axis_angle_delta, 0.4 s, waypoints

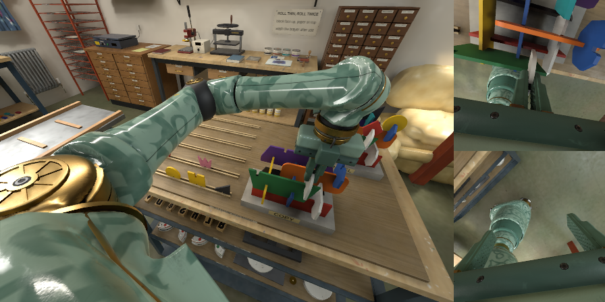R 354 -290 293, 0 0 -100, 0 -100 0, 110. L 451 119 206, 1 -1 -100, 43 -90 1, 6. Base. Head 46 41. Camera 118 61 521, 52 54 -66, 72 -69 0

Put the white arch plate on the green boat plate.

right position: 0.0 0.0 0.0
left position: 0.0 0.0 -1.0; rotation: 0.73 -0.68 -0.01 0.5; gripper: 0.0
base: 0.0 0.0 0.0
